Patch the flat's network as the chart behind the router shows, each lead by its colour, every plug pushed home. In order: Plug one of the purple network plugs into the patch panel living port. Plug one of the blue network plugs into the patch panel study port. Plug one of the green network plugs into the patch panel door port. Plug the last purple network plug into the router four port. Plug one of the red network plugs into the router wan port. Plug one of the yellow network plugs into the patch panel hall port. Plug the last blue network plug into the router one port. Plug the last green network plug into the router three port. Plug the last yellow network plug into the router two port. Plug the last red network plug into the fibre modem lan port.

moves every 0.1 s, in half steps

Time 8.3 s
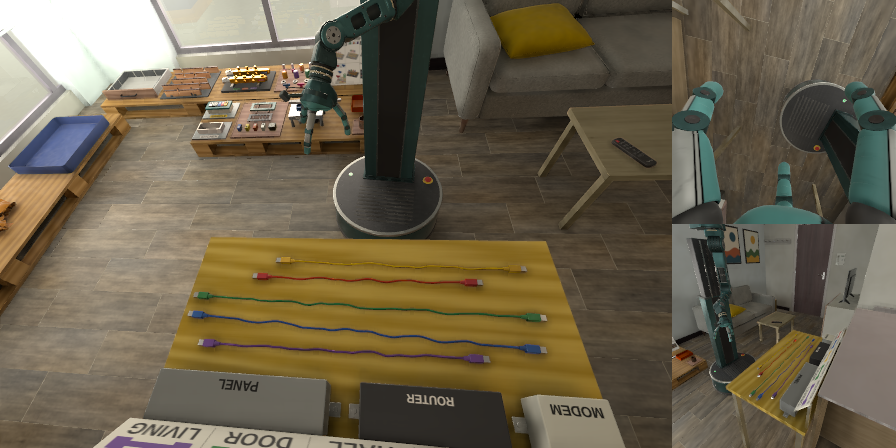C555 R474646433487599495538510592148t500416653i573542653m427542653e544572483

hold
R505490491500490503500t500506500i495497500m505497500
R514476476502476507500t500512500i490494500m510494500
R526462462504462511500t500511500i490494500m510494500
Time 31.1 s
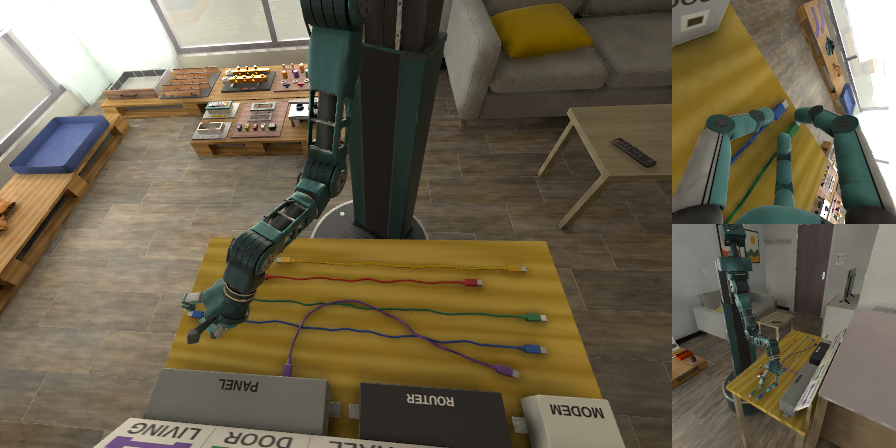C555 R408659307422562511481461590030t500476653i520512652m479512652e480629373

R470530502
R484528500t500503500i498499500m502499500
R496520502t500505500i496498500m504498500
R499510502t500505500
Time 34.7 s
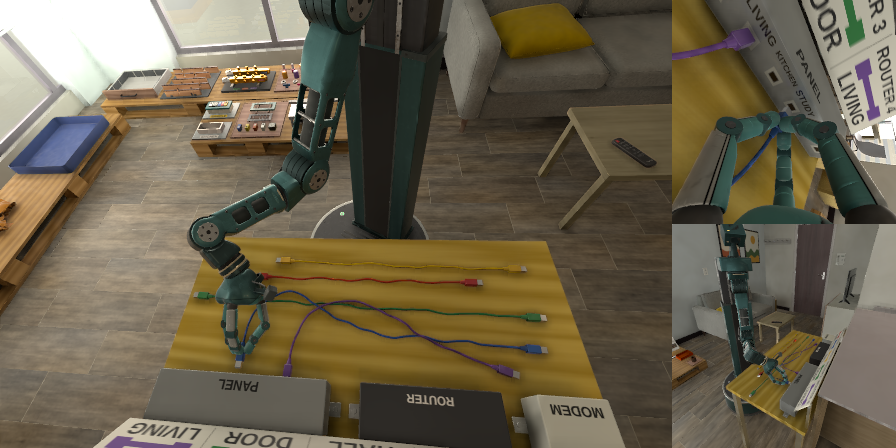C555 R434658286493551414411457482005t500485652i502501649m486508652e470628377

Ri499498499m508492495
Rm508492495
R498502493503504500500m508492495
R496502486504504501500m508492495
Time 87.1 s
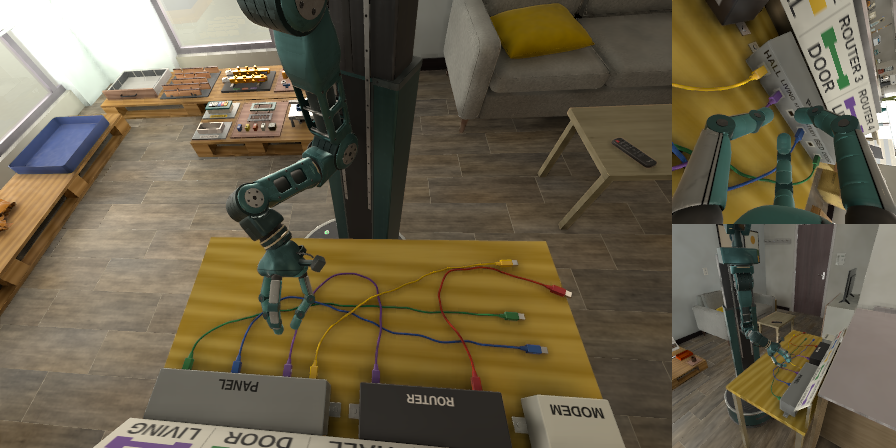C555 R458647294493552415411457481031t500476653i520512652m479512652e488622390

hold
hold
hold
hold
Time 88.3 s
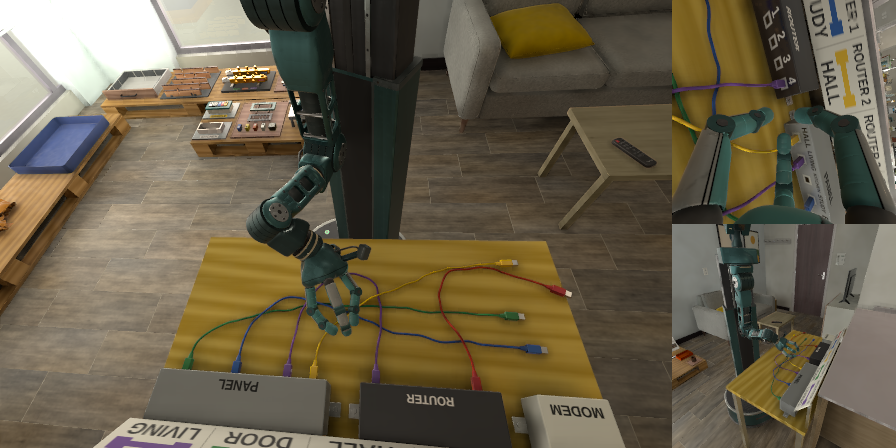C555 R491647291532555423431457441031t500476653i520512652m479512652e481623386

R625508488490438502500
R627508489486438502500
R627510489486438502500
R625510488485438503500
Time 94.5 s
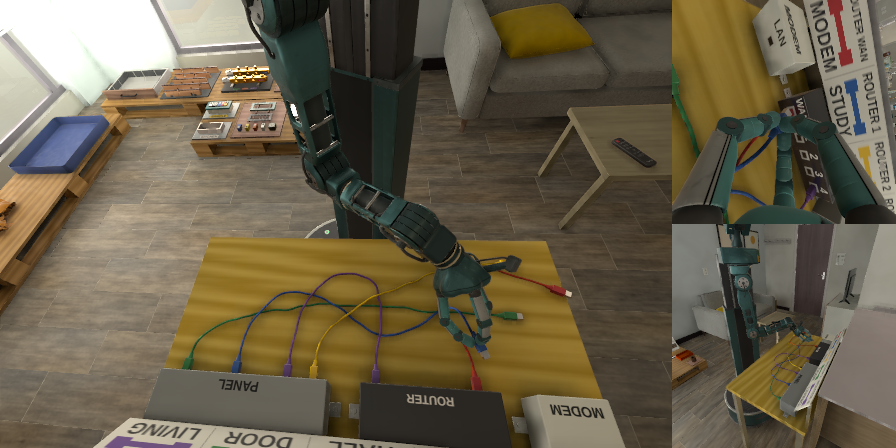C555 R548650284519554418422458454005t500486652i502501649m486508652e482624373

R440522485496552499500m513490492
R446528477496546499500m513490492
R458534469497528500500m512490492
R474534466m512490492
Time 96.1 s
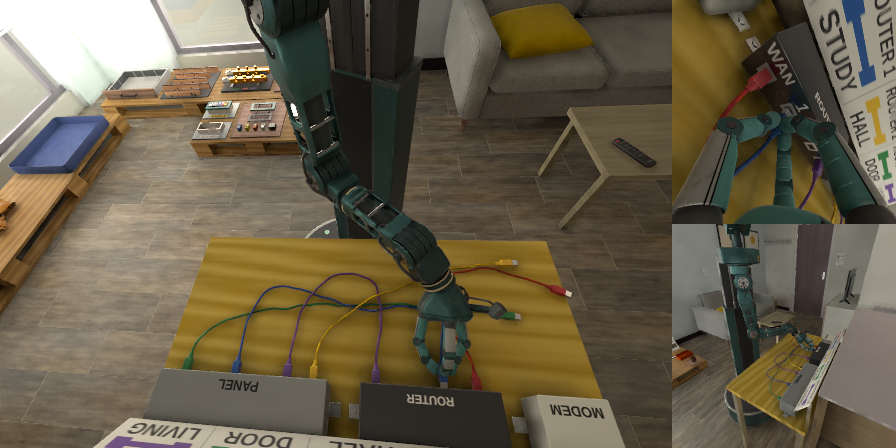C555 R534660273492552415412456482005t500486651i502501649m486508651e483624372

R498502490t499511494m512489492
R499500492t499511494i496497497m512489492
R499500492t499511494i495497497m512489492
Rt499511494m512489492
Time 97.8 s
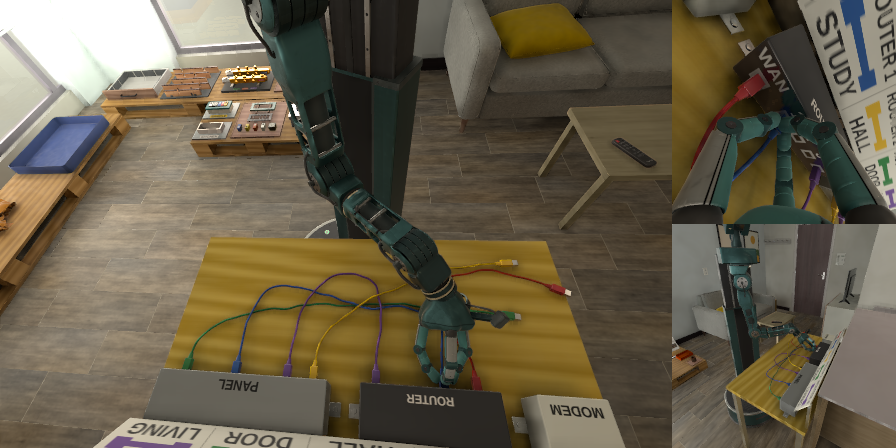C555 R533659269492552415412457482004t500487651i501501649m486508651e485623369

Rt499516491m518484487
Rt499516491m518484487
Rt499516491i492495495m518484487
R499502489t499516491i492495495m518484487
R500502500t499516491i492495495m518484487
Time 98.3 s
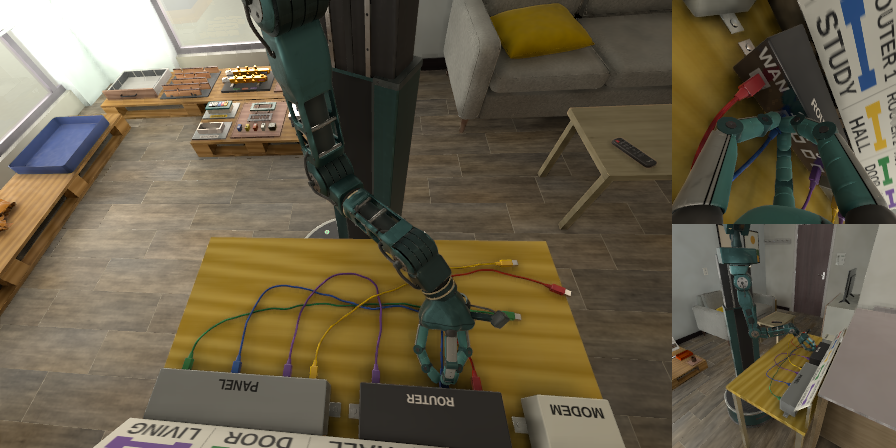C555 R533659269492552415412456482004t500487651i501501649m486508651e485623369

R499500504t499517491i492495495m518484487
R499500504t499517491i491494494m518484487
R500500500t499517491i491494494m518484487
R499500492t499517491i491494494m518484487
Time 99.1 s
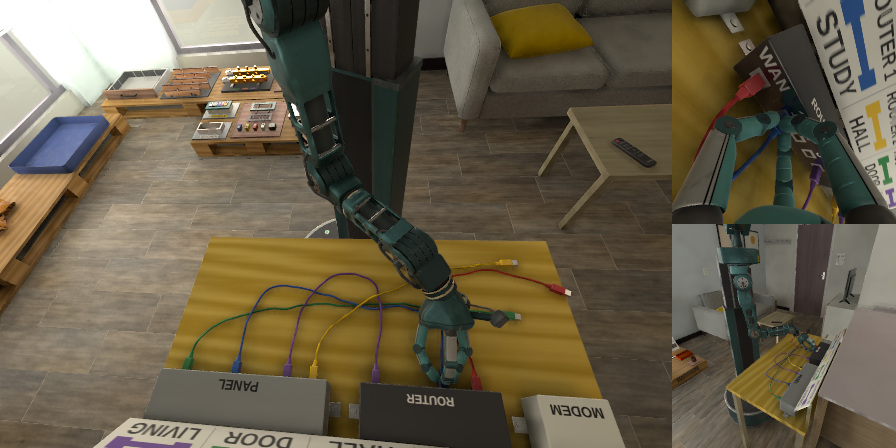C555 R533659270492552415412456482007t500485652i502501649m484509652e484623369

R500496513t500498500i502501501m499501500
R501492521t500498500i503502501m498501500
R505480532500494500500t500492500i512507502m493504500
R512464543500486500500i515509502
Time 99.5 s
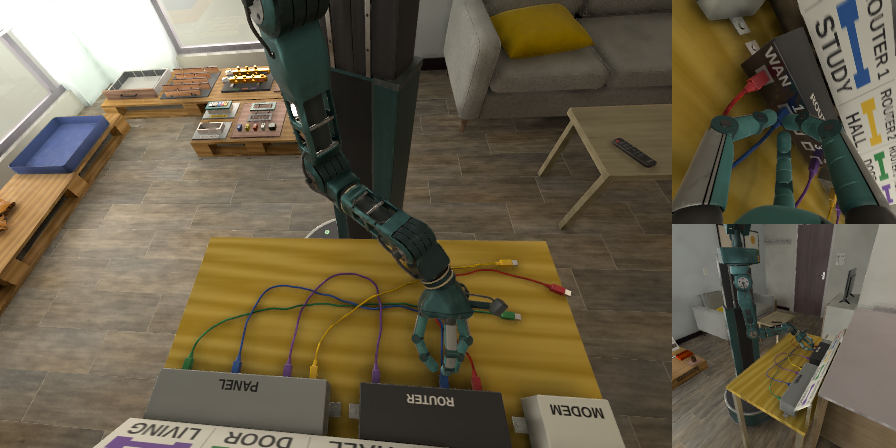C555 R534657275494552415412456479019t500479652i509505650m481511652e483624372

R515458548503474500500t500495501i513508502m496502501
R522464549506458499500i508505502m500500501
R526476544504446501500
R530484539504440501500
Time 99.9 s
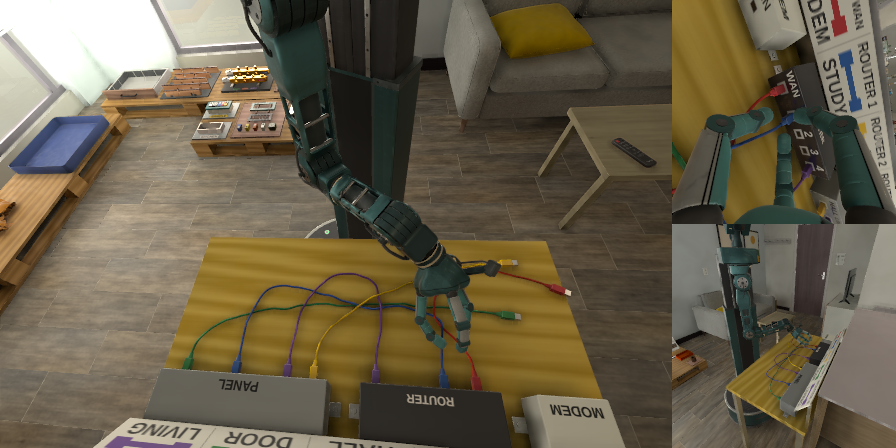C555 R540650285521554419424457452031t500476653i519511653m479512652e479624377

R532492536504438501500i501501500
R532498534506438502500
R532504534506440502500
R532508534505440504500
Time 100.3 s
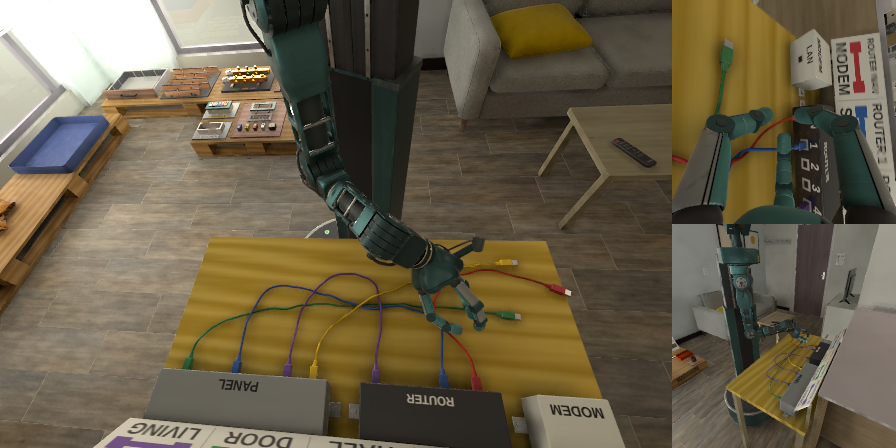C555 R548650293553557437452459422031t500476653i520512652m479512652e480624374

R533514532505440504500
R532516531505438504500
R531520528503442503500
R531522525502446504500
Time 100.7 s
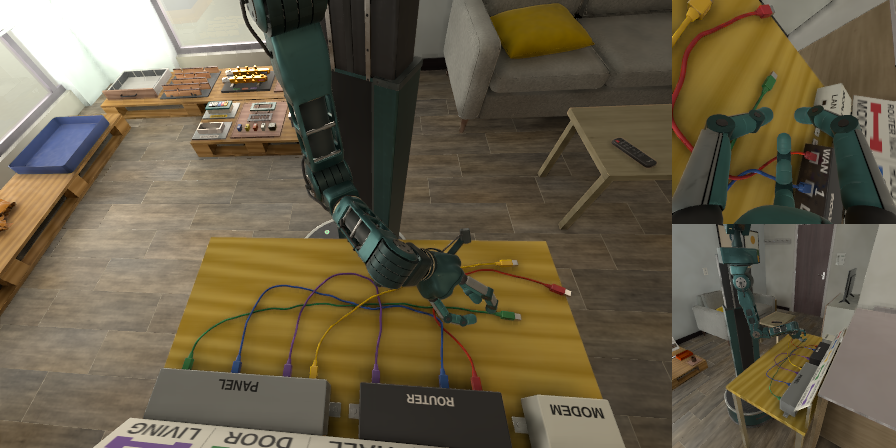C555 R555654300572560466490460409031t500476653i520512652m479512652e484623364

R529524518502454504500
R527522509502464504500
R517516504502478504500
R509508502
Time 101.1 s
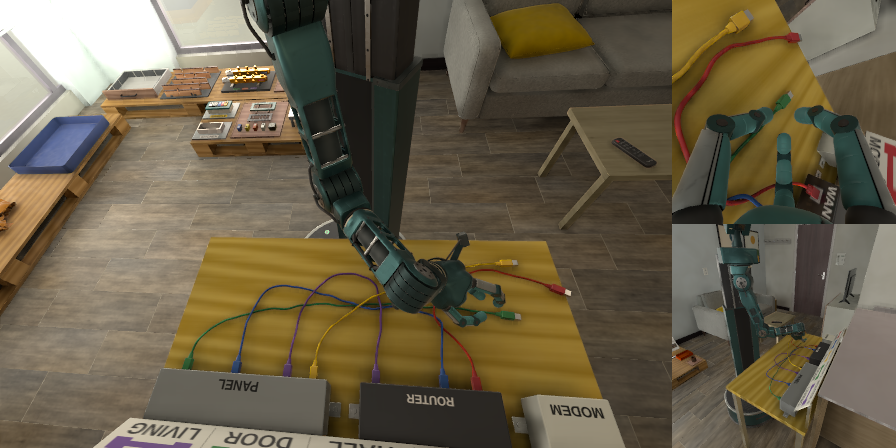C555 R560658302577562483512461409031t500476653i520512652m479512652e489620355

R502502501500498500500
hold
hold
R522504495
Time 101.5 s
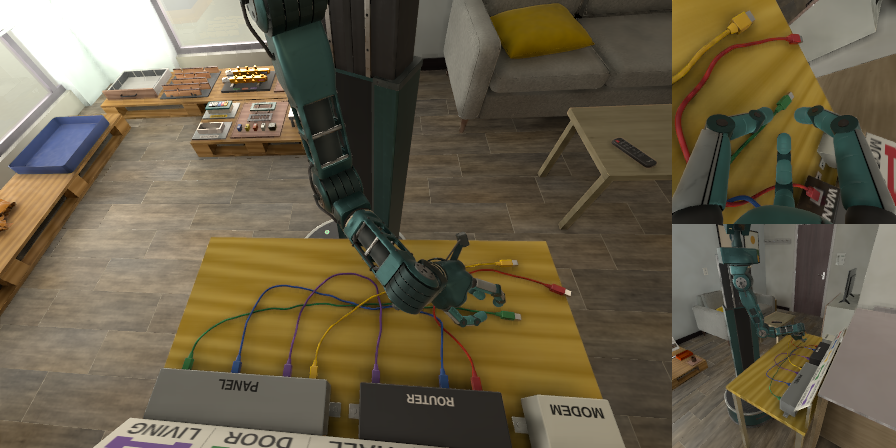C555 R560658302577562483512461409031t500476653i520512652m479512652e489620355

R543508491
R553514489
R549524490
R533530494
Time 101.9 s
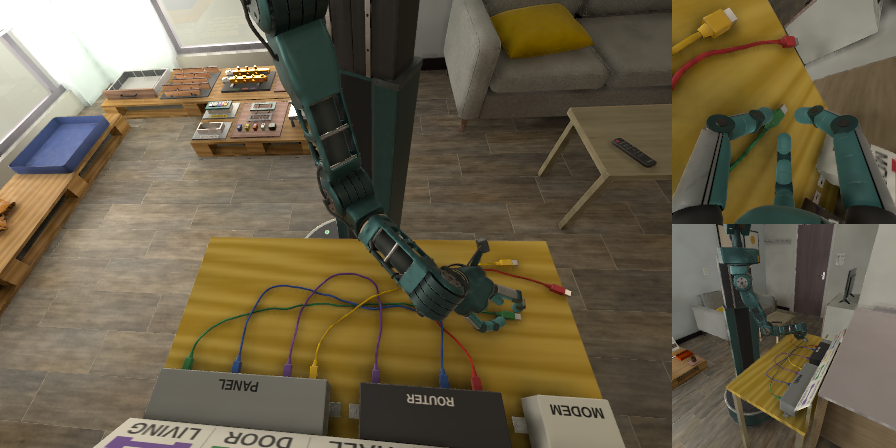C555 R571662300577562483512461409031t500476653i520512652m479512652e494618351

R517530495t500504500i498499500m502499500
R506520499t500506500i496498500m504498500
R502508501t500506500i496498500m504497500
R500502500t500506500i496497500m504497500
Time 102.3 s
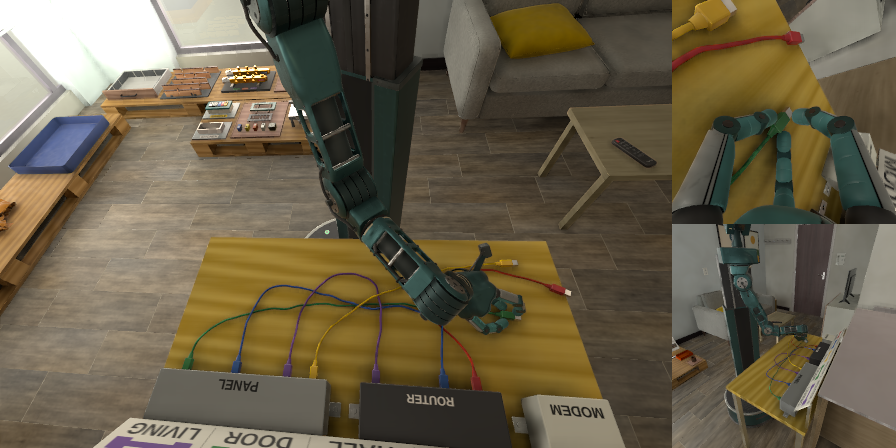C555 R572665300577562483512461409022t500482653i517510653m483510653e496617349

R500502500t500506500i496497500m504497500
R498502499t500506500i496497500m505497500
R500504500t500501500i495497500m501500500
Rt500500499i495497500
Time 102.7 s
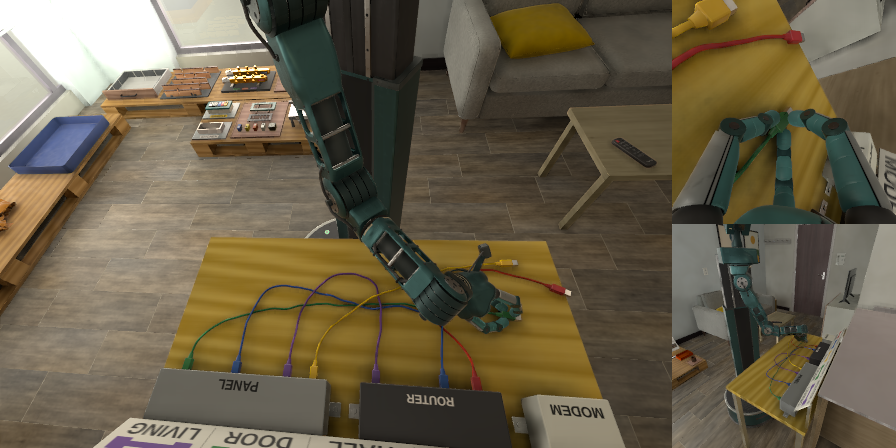C555 R572666300577562483512461409014t500485654i512507653m485509653e495617349

R500502500i495497500
Ri495497500
Ri495497500
Rt500502499i499499499m502499499
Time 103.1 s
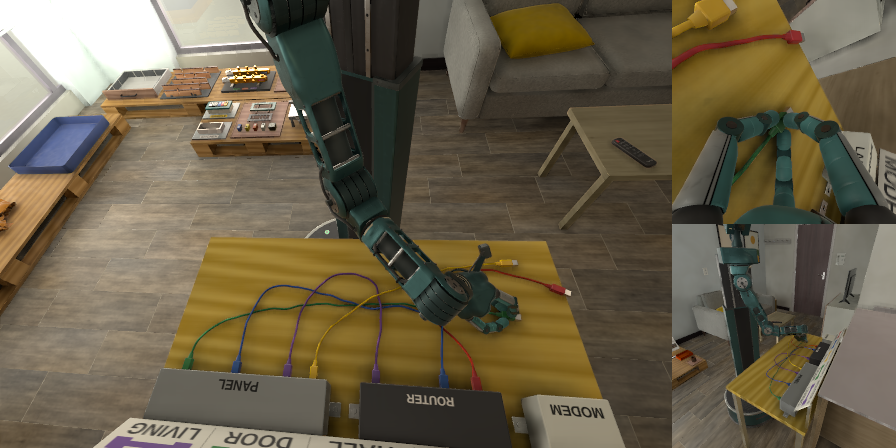C555 R572666300577562483512461409011t500484653i506504653m484509653e496617349

Rt500506497i494497496m507496497
R500498500t500511495i490494492m513493493
R494472498500506500500t500513494i487493491m516491491
R488442496500516497500t500509496i495497496m511494494
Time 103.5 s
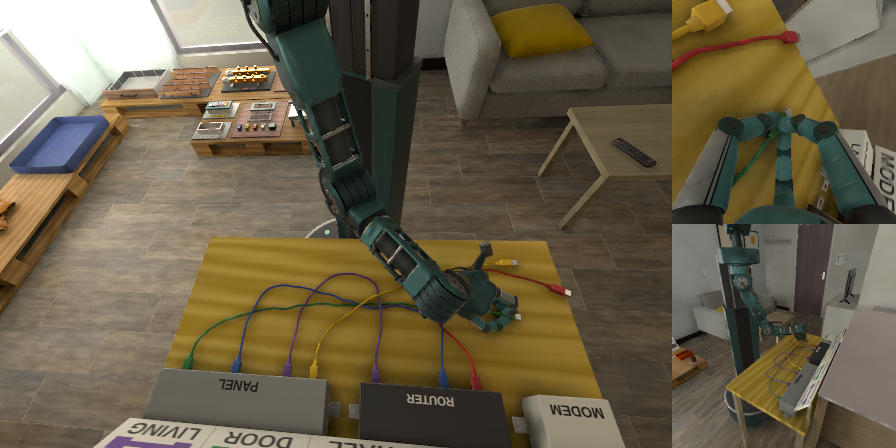C555 R571662299576562481509461408005t500486652i502501649m486508652e495618350

R475432490498532496500i497498498
R462440487498548496500t500509496m512493494
R450454486498556496500t500510495i495497498m513492493
R441466484498558496500i497498499m512493494
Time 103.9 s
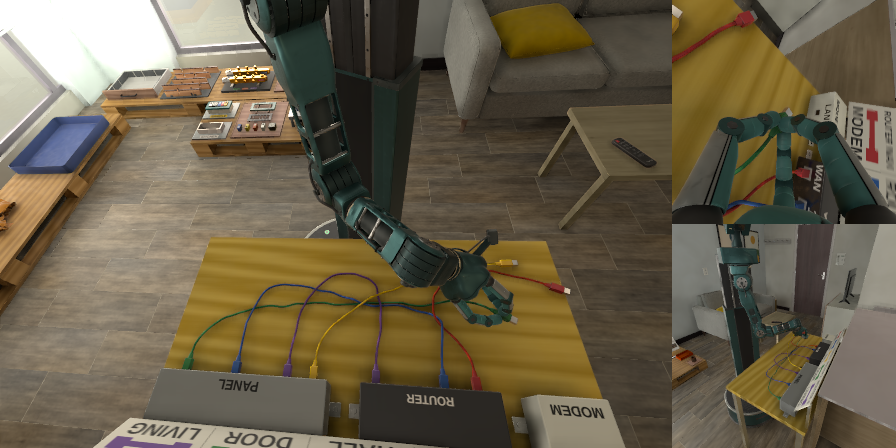C555 R562650296567560456477460411005t500486652i502501649m486508652e488622360

R435478481497558495500t500509496i498499499m511493494
R431486483497558495500i497498498m511492494
R426492484495556496500m511492494
R421496483494558498500t500510495m511492494
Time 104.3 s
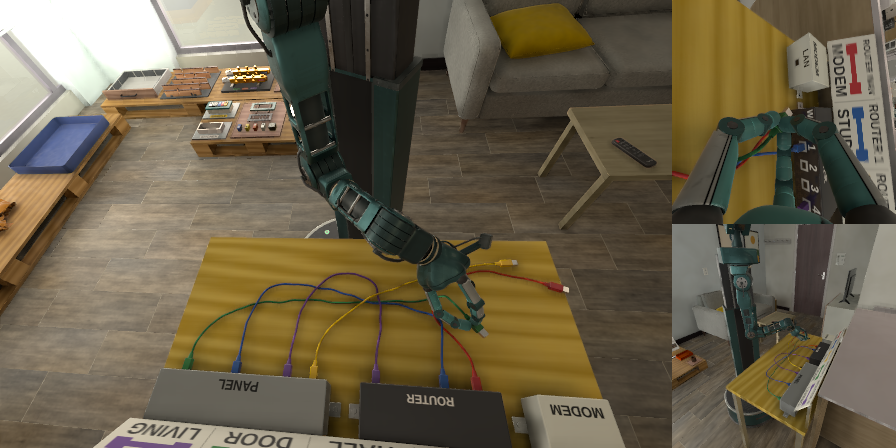C555 R547648291544557431442459430005t500486653i502501649m486508652e481624374

R419502483494558498500m511492493
R416508484496558499500m512491493
R414516479496558499500t500511495m513491493
R414520477496556499500t500512494i495497497m514490492
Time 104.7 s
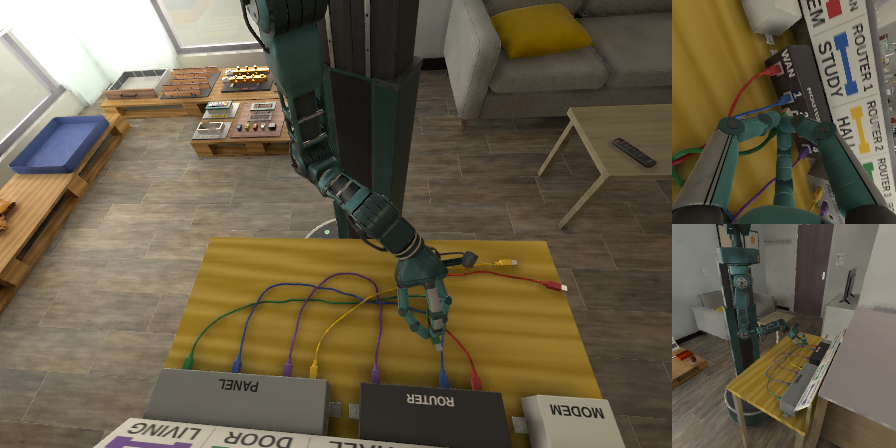C555 R528650287513554417418458461005t500486652i502501649m486508652e475624384

R419528470494550501500t500513493i494497496m515489491
R431534465494540501500m514489491
R450538460497524500500m514489491
R469534462m514489491
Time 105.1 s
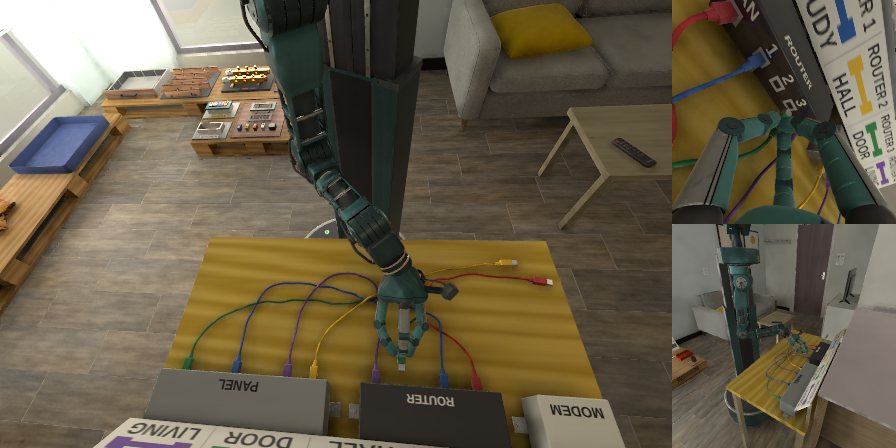C555 R514657280492552415411457482005t500486652i502501649m486508652e474623386

R486522476m514489491
R496508492m514489491
Rt499512494m514489491
Rt499512494i495497497m514488491
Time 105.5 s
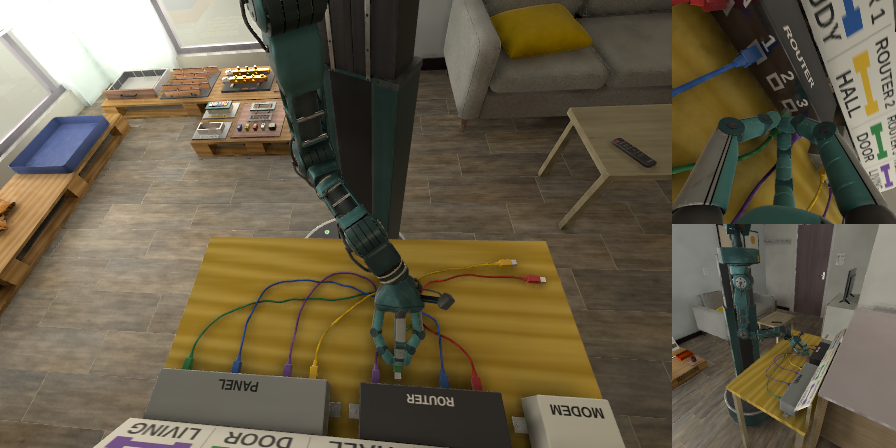C555 R513658278492552415411457482005t500486652i502501649m486508652e475624384

Rt499512494m514488491
Rt499511494i497498498m512489492
Rt499509496i499500500m510491494
R502500501t499509495m510491493
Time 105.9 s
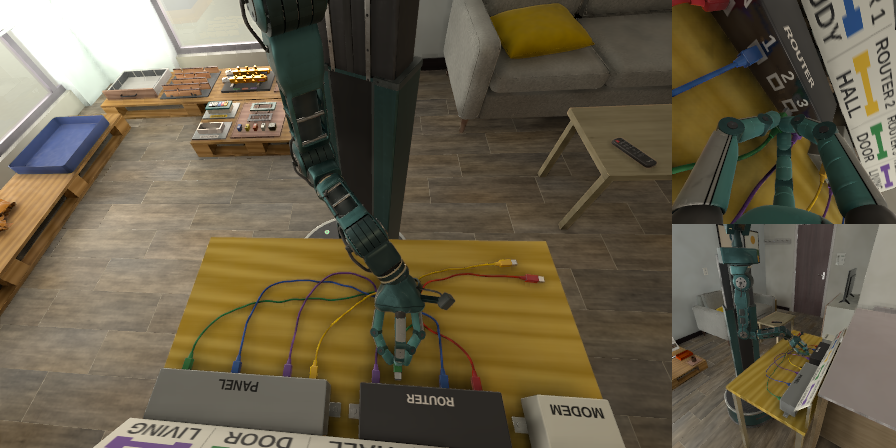C555 R513658278492552415411457482005t500486652i502501649m486508652e475624384

Rt499510495m510490493
Rt499510495m510490494
Rt499510495m510490494
Rt499510495i499500500m510490494
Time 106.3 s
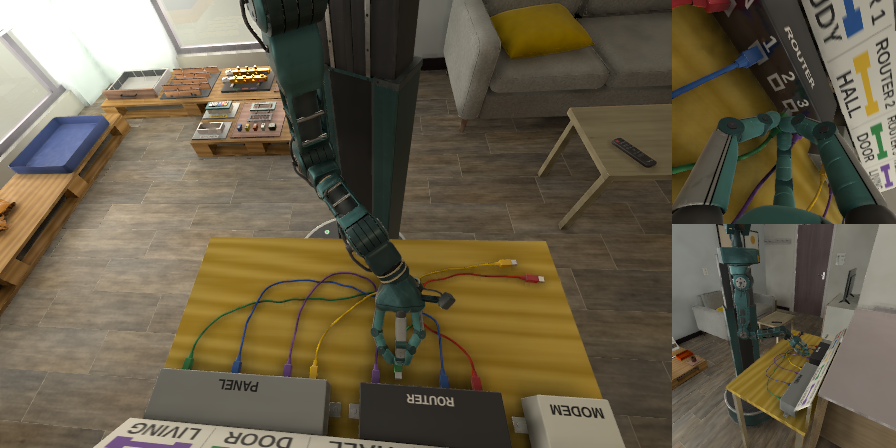C555 R513658278492552415411457482005t500486652i502501650m486508652e475624384

R501502496t499510495m510490493
R500504490503498500500t499510495m511490493
R498504486t499510495m511490493
R497504485503498500500t499510495i500501500m510490493
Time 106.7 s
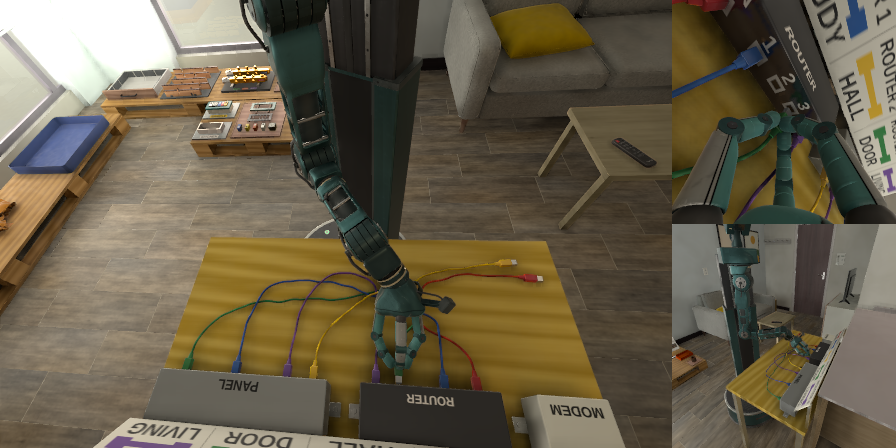C555 R513659276493553415411458481005t500486652i502501650m486508652e476624383

R497504487t499510495m510490493
R496504489t499510495m510490493
R496502492t500509496i495497497m511494495
R499500492
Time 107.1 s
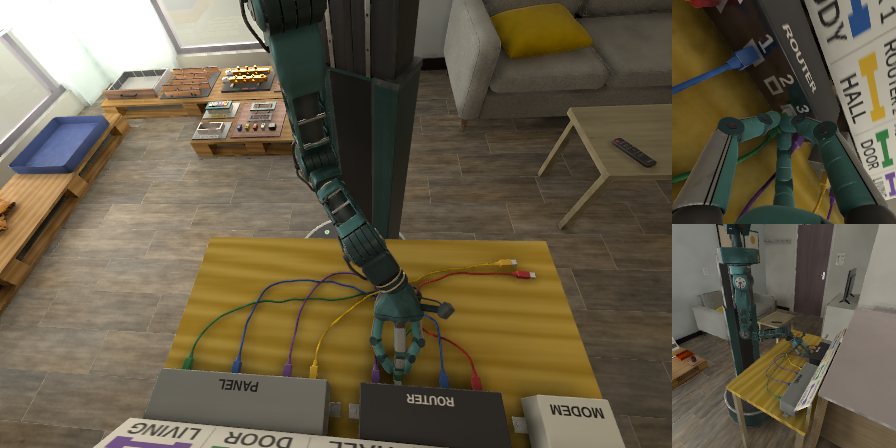C555 R513660274493553416412458480006t500486652i502501650m486508652e477624381

R499500492t500510495i493496495m512493494
R499498492t500511495i492495495m514492493
Rt500512494i491495494m515491492
R501500496
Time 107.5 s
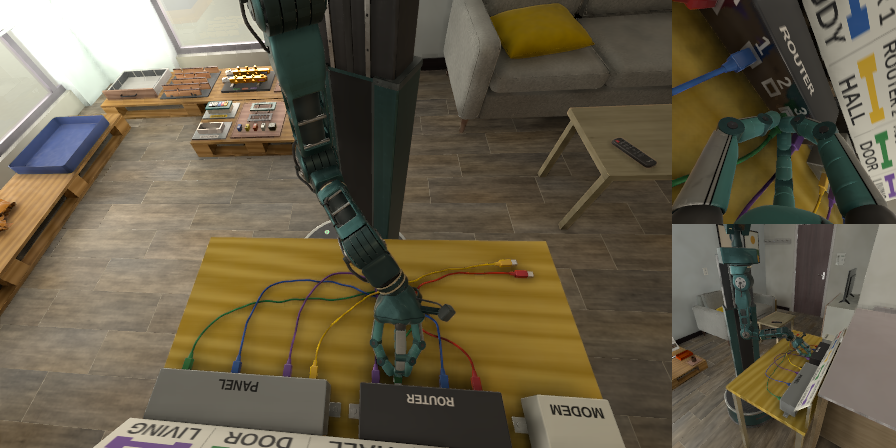C555 R513659273493553416412458480005t500486652i502501649m486508652e477624380

hold
hold
hold
R499502492t500516491i487492490m520489488
R500500487t500517491i486492489m521488487
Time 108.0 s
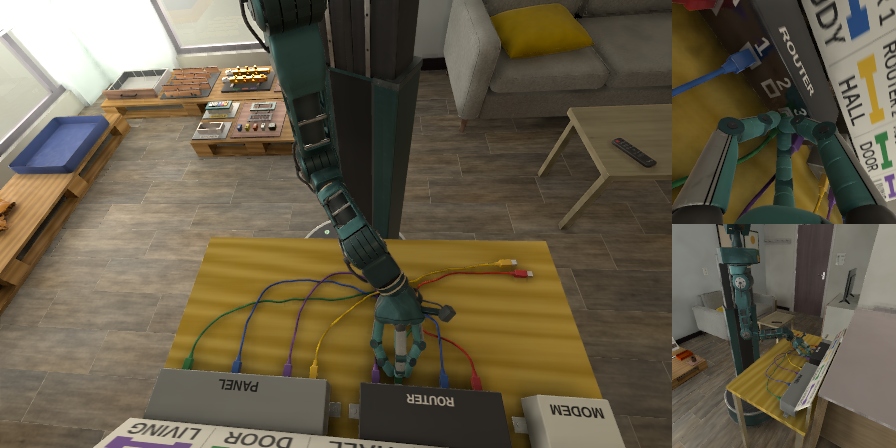C555 R513659273493553416412458480004t500486652i501501649m486508652e478624380

R498500483
R497502482
R498502480
R500502484
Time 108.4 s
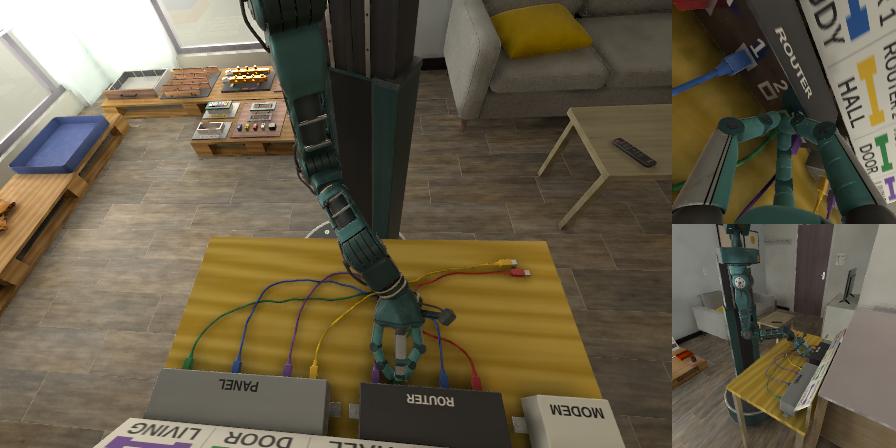C555 R512659271493554416412458480004t500486652i501500648m486508652e478624378

R500502484
hold
hold
R501502493
R500502503
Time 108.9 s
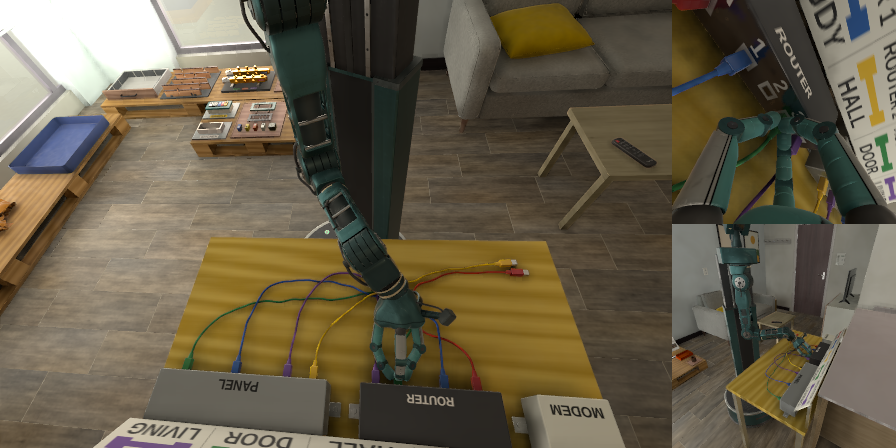C555 R512659271493554416412458480004t500486652i501501648m486508652e478624378

R501502506
hold
R500502497
R500502490t500513494i490494493m516490491
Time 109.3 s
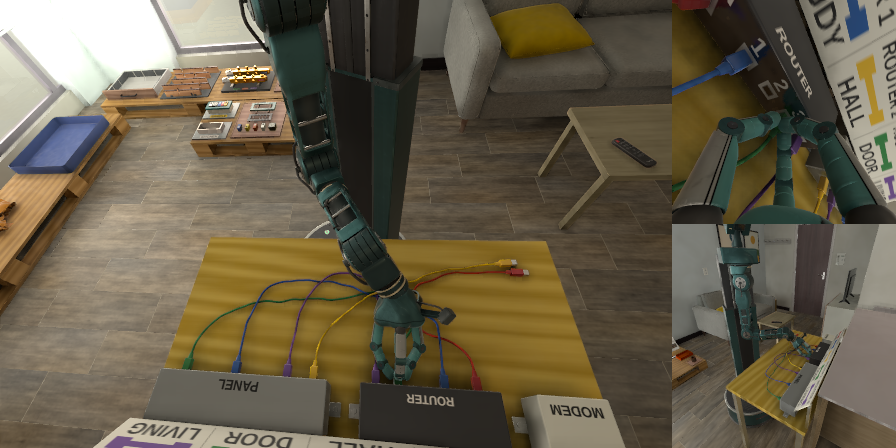C555 R512659272493553416412458480004t500486652i501501648m486508652e478624379

R501502493t500505498i497498498m506497497
R501502498t500499500i501500500m499500500
R500500503t500499500i501501500
R501500508t500498500i502501500m499501500
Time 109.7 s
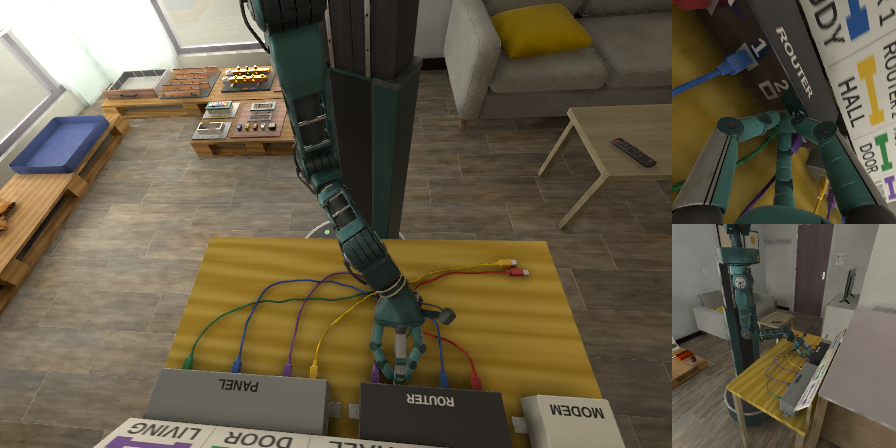C555 R512659272493553416412458480007t500485653i502501649m484509652e478624379

R502494517t500498499i503502500m498501499
R504488527t500494499i508504501m495503499
R511472540500492500500t500492500i515509503m492504500
R523462554500482500500t500494501i514508504m495503501
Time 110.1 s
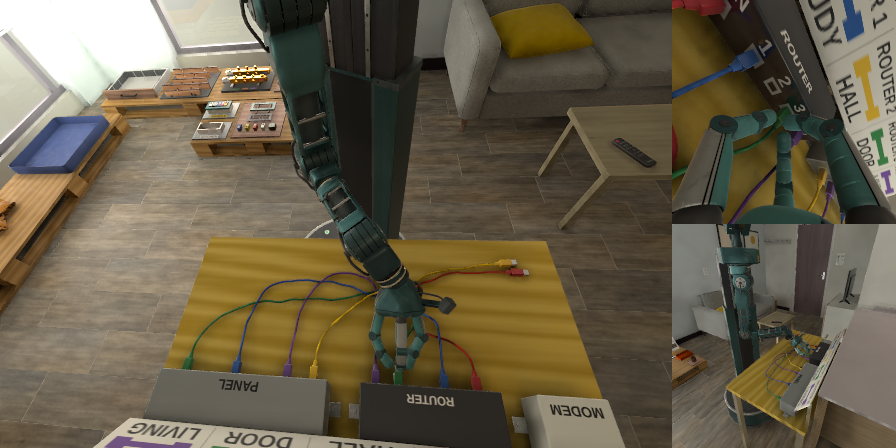C555 R514657277495553416412458479020t500479652i509505649m480511652e476624383

R537462566502464501500i511506503m499501501
R550470569503450500500
R560480569504442501500
R566488568504438501500i502501500
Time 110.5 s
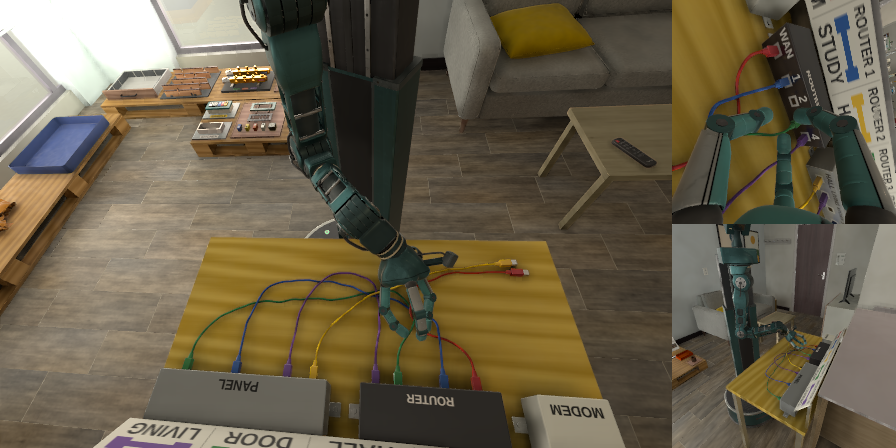C555 R524650291521555419423458451031t500476653i519511652m479512652e474623389

R570494566504436501500
R569498564504436501500
R569502564503438503500
R571506565503438503500
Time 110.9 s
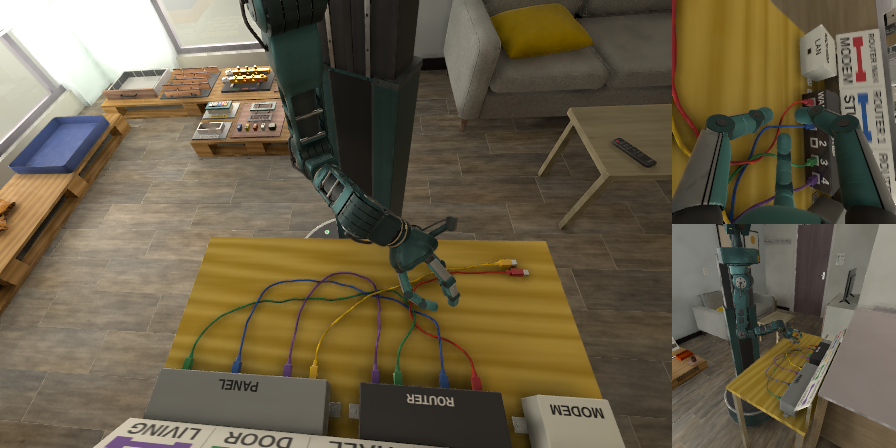C555 R540650305553557437453459422031t500476653i521512652m479512652e474623386

R571510565503438503500
R569512561503438503500
R568514560503438503500
R566518555503438503500
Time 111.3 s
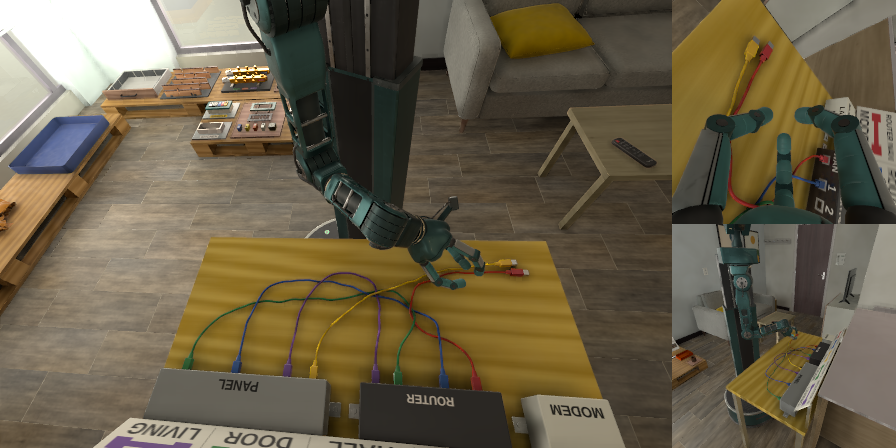C555 R555652319573560467492459409032t500476653i521512652m479512652e478624378

R564522551500442500500
R559524545496448499500
R543520529499460502500
R526514513503472505500
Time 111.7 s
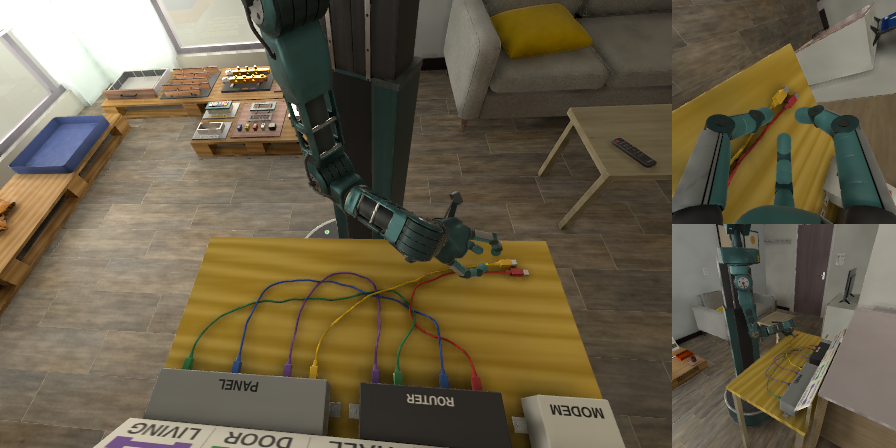C555 R567657329580560495526458413032t500476653i521512652m479512652e486623369

R510508503503484505500
hold
R500500500502500501500
hold
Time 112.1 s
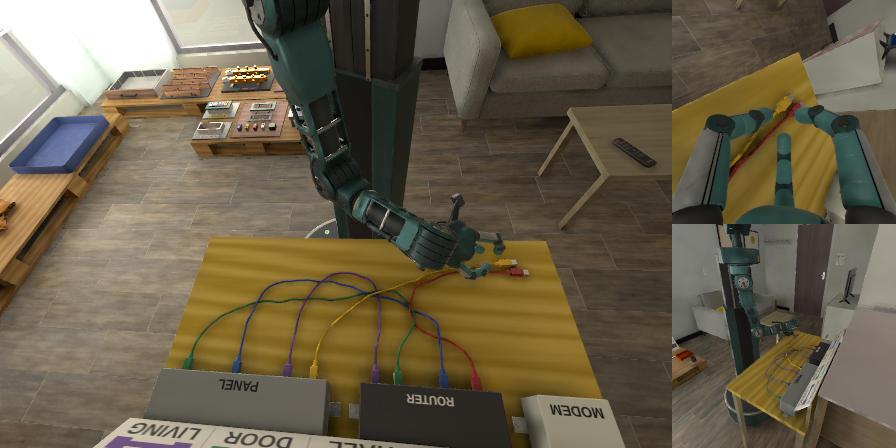C555 R569658330579562502533461414032t500476653i521512652m479512652e488622365

hold
R522504502
R542508503500502500500
R552516506
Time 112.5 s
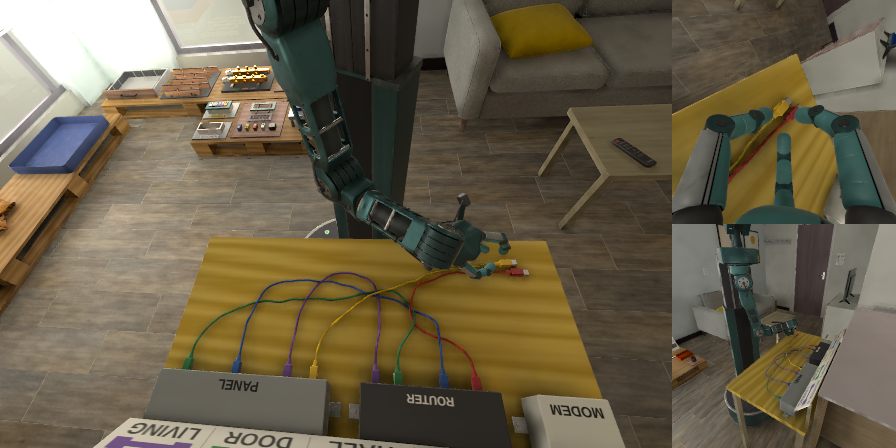C555 R573659330579562501532461414032t500476653i521512652m479512652e490622364

R547524505500504500500
R532530502
R516530500t500504499i498499500m502499500
R504520498t500506499i496498500m504497500
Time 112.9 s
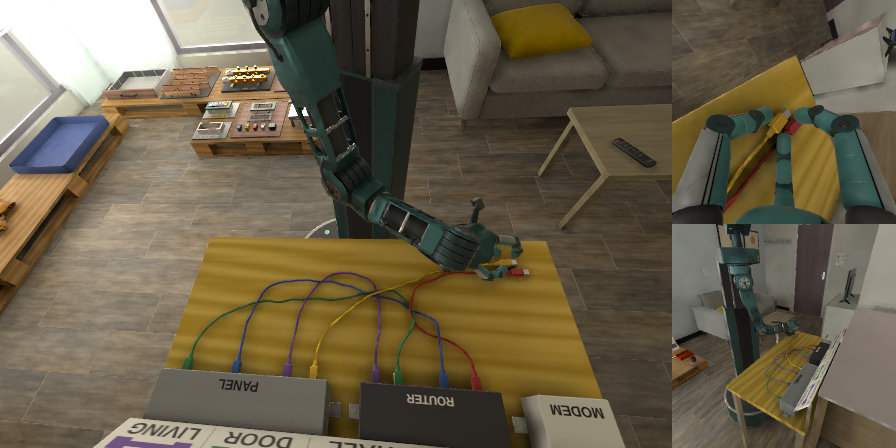C555 R580664330579562500531461413030t500477653i520512652m479512652e494621362

R501510498t500506500
R500506497t500505500i496498500m503498500
Rt500504500i496498500m503498500
R501504498t500505500i496498500m503498501
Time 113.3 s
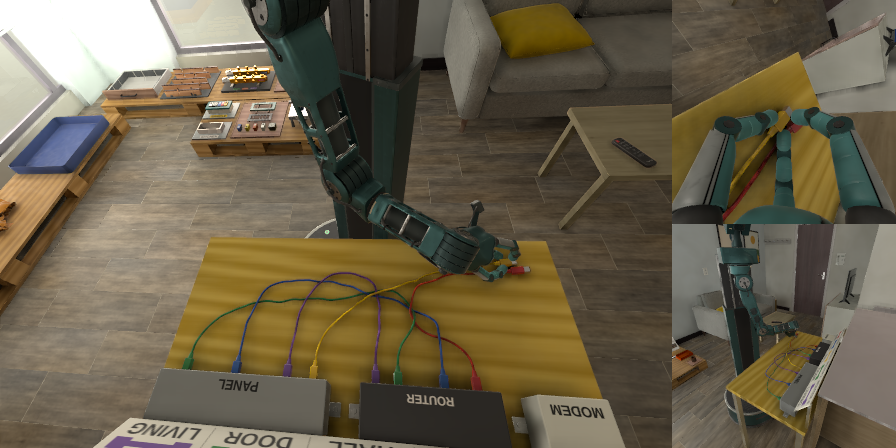C555 R580665330579562500531461413018t500483653i516509652m485509652e494621362

R501504498t500499500i496498500m498501501
Rt500499500i496498500
R500506500i496498500
Ri496497500
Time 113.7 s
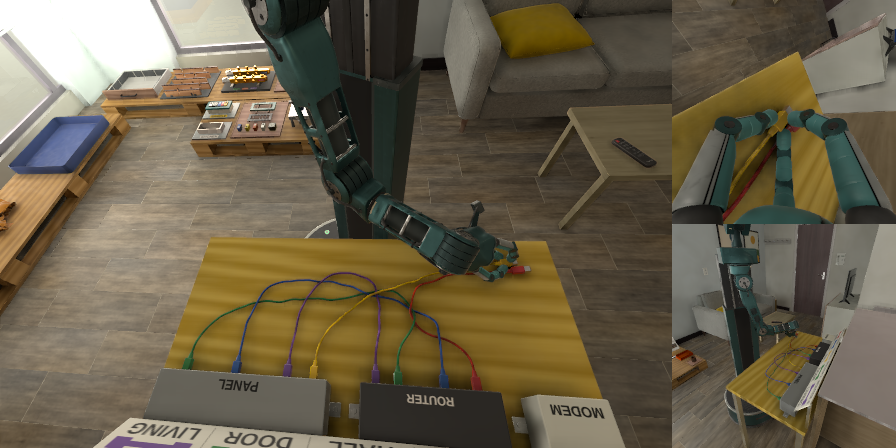C555 R580666330579561500531461413015t500483653i512507653m486508651e494621362

Ri496497500
Ri495497500
Ri495497500
Ri495497500
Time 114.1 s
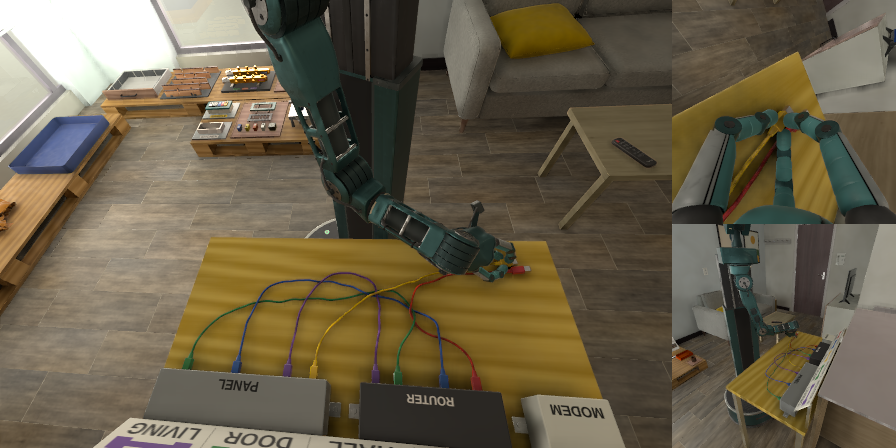C555 R580666330579561500531460413011t500483653i506504653m486508651e494621362

Ri495497500
Rt500502499i498499499m499501501
Rt500507497i493496495m505497498
Rt500511495i488493491m510494495
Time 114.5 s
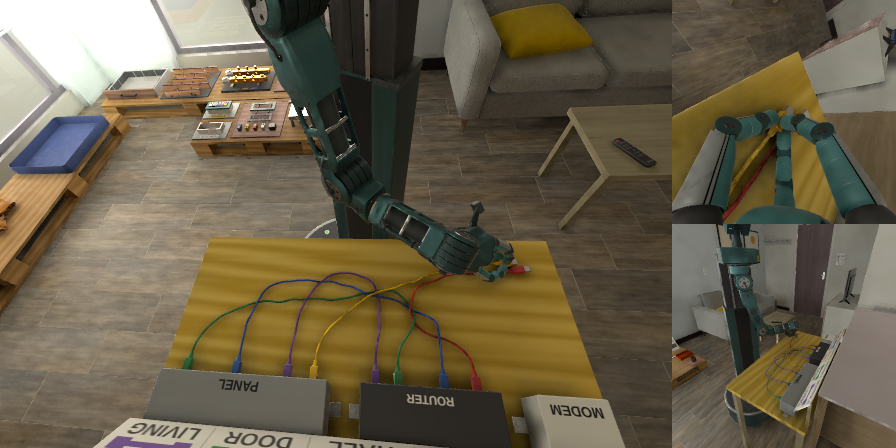C555 R580666330579561500531460413007t500484652i503502652m486508651e494621362

Rt500513494i485491489m514492493
hold
hold
hold
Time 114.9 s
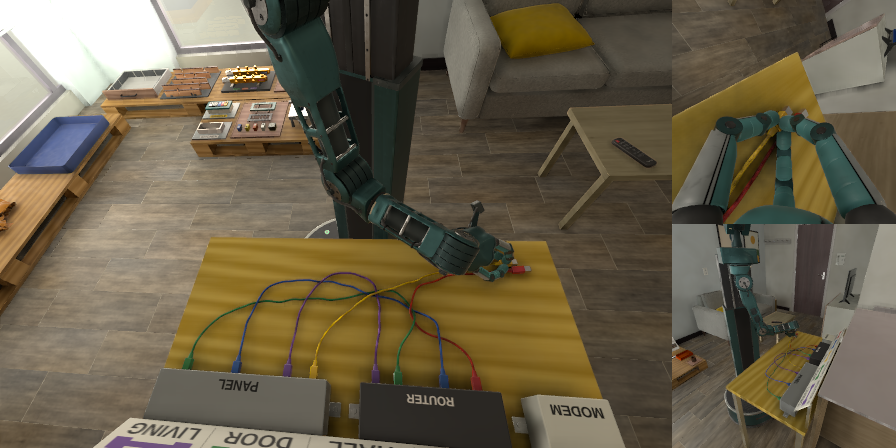C555 R581665330579561500530460413005t500485652i502501651m487508651e494621362

R494476495500508500500
R487448487500516500500
R477434474500532497500t500510495i490494493m511494494
R468442464500548497500t500509496i493496495m508495495
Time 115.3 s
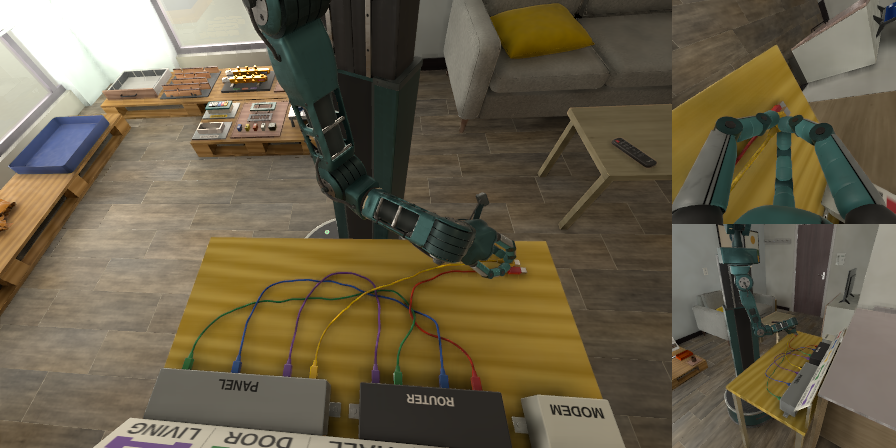C555 R577656325578561487515460410004t500485652i500500650m487508651e491622364

R459454459500556497500i492495494m509495495
R452466454498558496500i493496495
R448476450498558496500
R443484449498558496500i492495495
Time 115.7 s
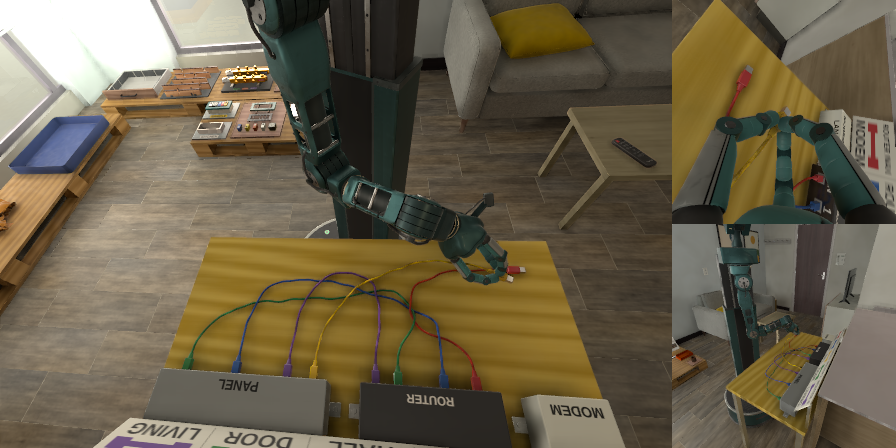C555 R566649315567559455477460412005t500484652i501500651m487508651e483624373

R440490447497558495500i492496495m509495496
R437494447495558496500m509495495
R435498447495558496500
R433502449497558497500t500511495i490494493m511494494
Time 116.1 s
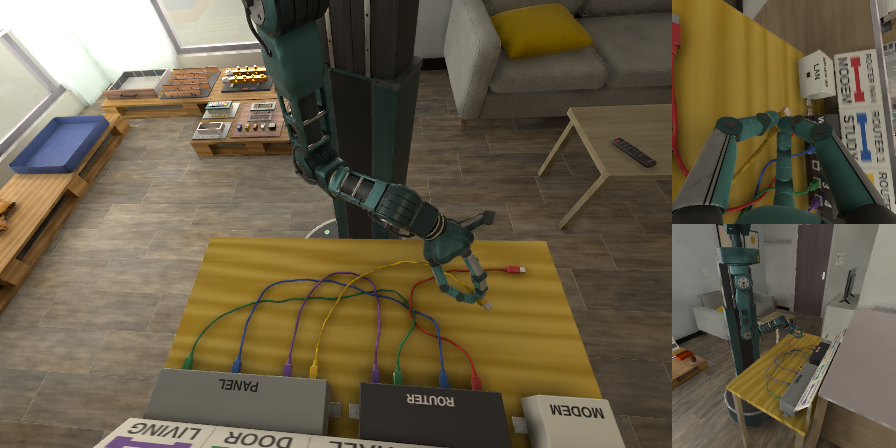C555 R552648303545556430442459430005t500484652i501500651m487508651e476624380

R430506446496558499500t500512494i489494492m512493493
R429510445496558499500i488493491m513492493
R428516442496558499500
R428522440494558501500
